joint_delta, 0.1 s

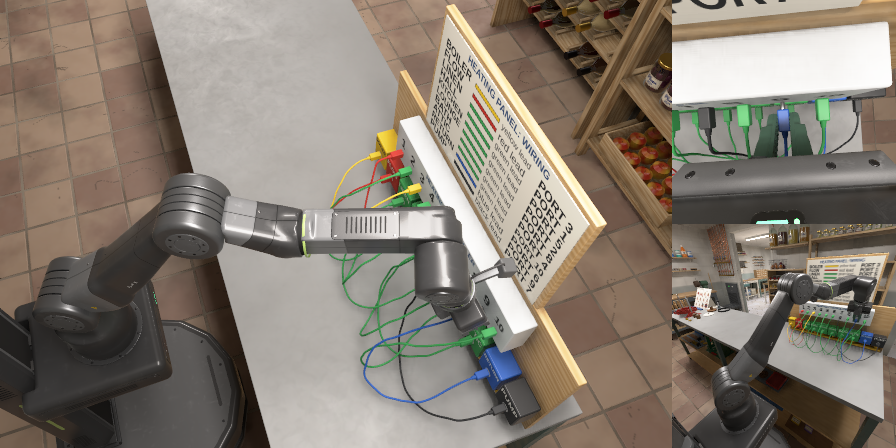R joints 23 51 33 9 74 -24, 737 -324 224, 40 0 -91, -1 -100 0, 13. Torso joints 409. Base. Camera 377 -622 1178, 18 49 -85, 94 -35 0

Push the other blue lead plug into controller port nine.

R498510483499502503487 B500500500
